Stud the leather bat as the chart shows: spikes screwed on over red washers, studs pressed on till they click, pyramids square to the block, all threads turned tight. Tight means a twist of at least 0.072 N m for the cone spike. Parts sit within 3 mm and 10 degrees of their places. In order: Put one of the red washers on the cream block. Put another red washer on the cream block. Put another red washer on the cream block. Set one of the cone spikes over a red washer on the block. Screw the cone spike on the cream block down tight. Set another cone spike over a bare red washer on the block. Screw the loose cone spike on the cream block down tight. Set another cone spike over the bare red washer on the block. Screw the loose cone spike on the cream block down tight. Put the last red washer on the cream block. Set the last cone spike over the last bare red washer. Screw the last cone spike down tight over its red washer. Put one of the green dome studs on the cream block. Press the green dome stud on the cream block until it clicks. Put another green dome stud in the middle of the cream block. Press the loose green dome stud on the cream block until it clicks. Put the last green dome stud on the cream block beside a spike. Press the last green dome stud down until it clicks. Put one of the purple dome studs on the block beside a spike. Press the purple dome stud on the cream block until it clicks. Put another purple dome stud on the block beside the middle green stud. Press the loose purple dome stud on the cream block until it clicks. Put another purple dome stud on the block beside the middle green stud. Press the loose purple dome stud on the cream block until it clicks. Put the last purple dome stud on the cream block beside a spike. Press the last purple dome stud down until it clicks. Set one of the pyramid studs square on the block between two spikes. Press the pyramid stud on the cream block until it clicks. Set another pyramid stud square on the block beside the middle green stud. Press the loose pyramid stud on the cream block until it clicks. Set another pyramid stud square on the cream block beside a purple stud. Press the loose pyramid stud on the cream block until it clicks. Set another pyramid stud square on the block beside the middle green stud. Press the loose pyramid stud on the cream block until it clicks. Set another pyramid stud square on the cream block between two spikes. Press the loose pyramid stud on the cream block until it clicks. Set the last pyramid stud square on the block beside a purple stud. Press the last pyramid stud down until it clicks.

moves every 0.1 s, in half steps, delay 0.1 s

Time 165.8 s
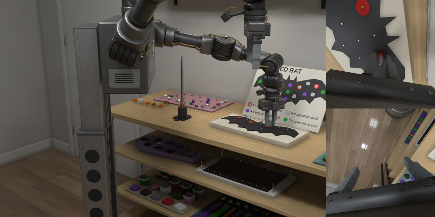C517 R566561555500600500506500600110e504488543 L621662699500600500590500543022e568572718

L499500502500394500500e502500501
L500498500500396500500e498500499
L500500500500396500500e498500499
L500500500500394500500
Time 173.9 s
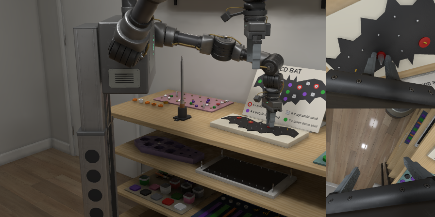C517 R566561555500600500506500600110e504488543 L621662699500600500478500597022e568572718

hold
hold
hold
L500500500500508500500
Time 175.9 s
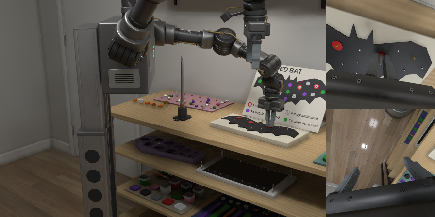C517 R566561555500600500506500600110e504488543 L621662699499600500551500414013e569566721

L504500501500606497500e500498503
L504500501498606499500e502498501
L504500501500606500500e500500497
L503500500501604498500e497502500
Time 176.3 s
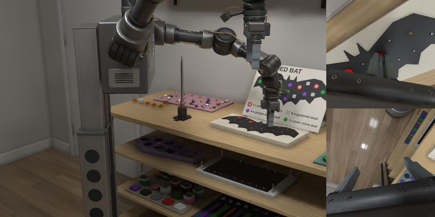C517 R565561555500600500506500600110e504488543 L621662699499600500485500401013e569566721

L503500500500606497500e500504503
L503500500498606499500
L503500500500606500500e497498500
L503500500500606500500e501502498
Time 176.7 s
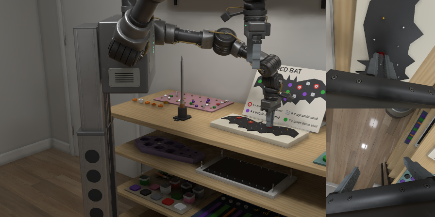C517 R566561555500600500506500600110e504488543 L621662699500600500415500448013e569565721

L503500500500606500500e500502500
L503500500498606499500
L501498498498604499500
L501498498500598500510
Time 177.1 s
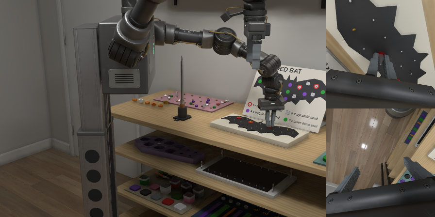C517 R566561555500600500506500600110e504488543 L621662699500600500401500514013e569564722

L501498498500562500508
L501498498500524500500
hold
hold
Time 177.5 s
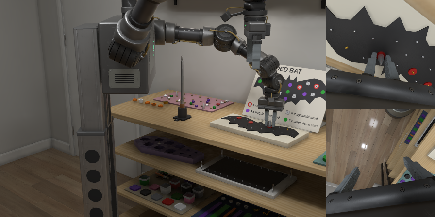C517 R566561555500600500506500600110e504488543 L621662699500600500413500549023e569562721

hold
hold
hold
hold
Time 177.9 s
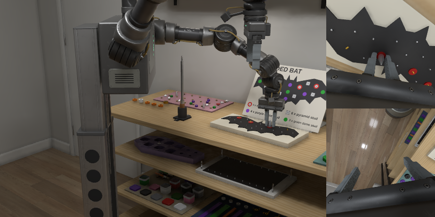C517 R566561555500600500506500600110e504488543 L621662699500600500413500549021e569562721

hold
L500500500500456500500
L500500500500414500500
L499502502500396500500
L500500500500396500500
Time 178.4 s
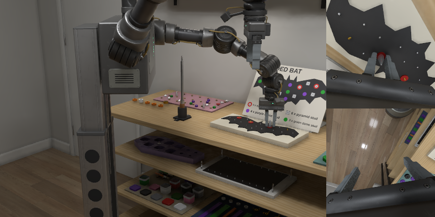C517 R566561555500600500506500600110e504488543 L621662699500600500400500491021e569565721

L500500500500396500500
L500500500500394500500
L499500502500394500500
L500500500500396500500e496526486
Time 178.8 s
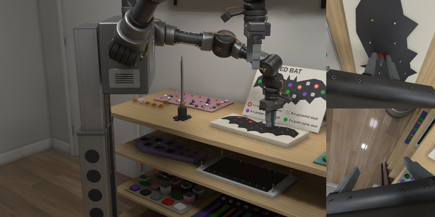C517 R566561555500600500506500600110e504488543 L621662699500600500429500430021e568569721

L500500500500396500500
L497500500502396501500e495512488
L499500502502396501500
L500500500500394500500e501500498
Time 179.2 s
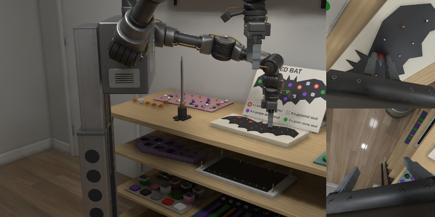C517 R566561555500600500506500600110e504488543 L621662699500600500498500400021e567573718

L500500500500396500500e500494506
L500498500500394500500
L500498500500394500500e500500500
L499500502500394500500e502498504
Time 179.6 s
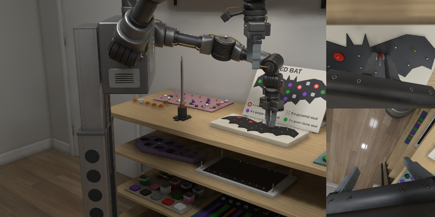C517 R566561555500600500506500600110e504488543 L621662699500600500575500434021e568573718

L500500500500394500500e502498501
L500500500500396500500e501500498
L500500500500396500500e501502498
L500498500500394500500e500500500
